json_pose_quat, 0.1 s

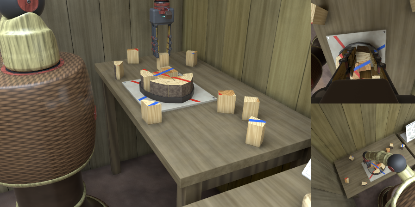R 493 289 143, 1 0 -100, 99 17 1, 42. Base. Camera 258 -904 497, 15 88 -44, 98 -17 -1
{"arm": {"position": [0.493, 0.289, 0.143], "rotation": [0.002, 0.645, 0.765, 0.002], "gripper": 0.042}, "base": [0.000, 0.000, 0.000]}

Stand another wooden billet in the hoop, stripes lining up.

{"arm": {"position": [0.493, 0.287, 0.120], "rotation": [0.003, 0.645, 0.764, 0.003], "gripper": 0.038}}
